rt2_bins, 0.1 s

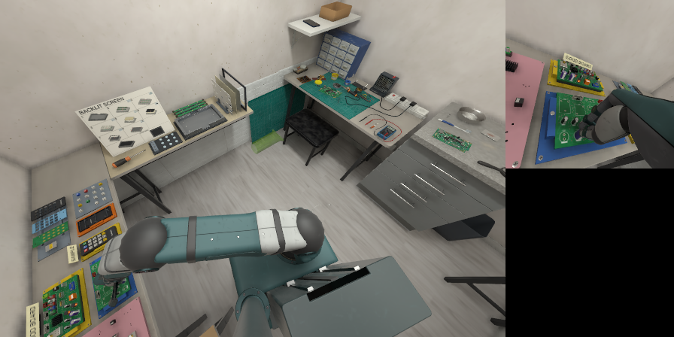R 170 675 857, -11 7 -99, 36 93 3, 0, tips 15 41 124, 23 49 125, 6 48 123. Base. Camera 6 150 1683, 51 -18 -84, -32 -95 0

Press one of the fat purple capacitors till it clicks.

0 128 128 128 128 128 128 217 128 124 128 128 131 128 128 130 128 128 128 128
